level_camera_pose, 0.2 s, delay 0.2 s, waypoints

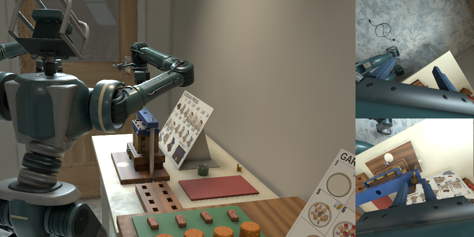R -158 373 1765, 1 100 1, -11 -1 99, 36. L -582 351 1854, 0 100 0, 60 0 80, 98. Base. Camera 658, 1 26 97, 100 -3 0
R460593691501600501489499599036 L355588713500600500560500580098 B500500500

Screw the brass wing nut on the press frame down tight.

R460597691501600501489499599036 L355588713500600501560499580098
